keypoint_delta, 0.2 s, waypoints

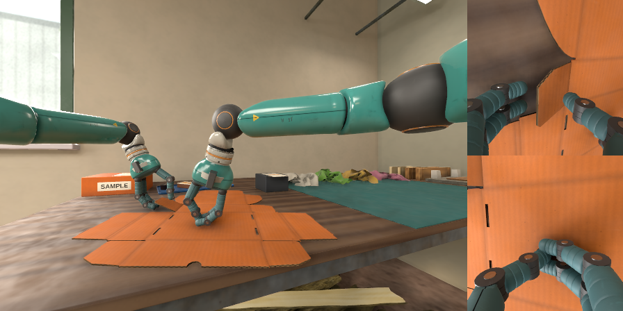R -78 148 369, -30 94 18, 96 29 5, 0, tips 0 -2 143, 12 1 144, -12 -1 142. L -221 135 482, 47 88 -1, 88 -47 -2, 39, tips 0 29 146, 12 -28 147, -12 -28 147. Base. Head 0 0. Camera 164, 0 0 100, 100 0 0

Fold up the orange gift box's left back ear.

R500517500504503498505502498t500518490i500488493m500490496 L516498501508493500502501500t500500500i500500500m500500500 B500500500
